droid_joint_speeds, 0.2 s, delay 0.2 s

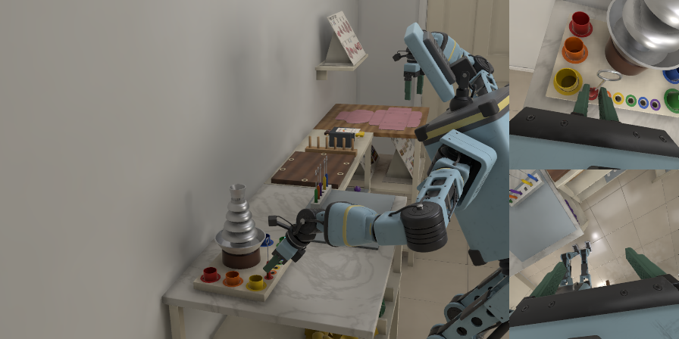R joints 160 58 -91 107 -56 115 -123, 387 -302 1196, 0 1 -100, 0 -100 -1, 110. L joints 138 104 -123 109 63 -43 28, 449 603 866, 62 14 -77, 22 -98 0, 18. Torso joints 392. Base. Camera -383 1779 1676, 56 -76 -34, -81 -58 -4

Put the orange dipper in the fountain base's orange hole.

[0.00, 0.00, 0.00, 0.00, 0.00, 0.00, 0.00, 0.00, -0.07, -0.05, 0.04, 0.52, -0.41, -0.25, 0.69, 0.79, 0.001, 0.000, 0.000, 0.00]
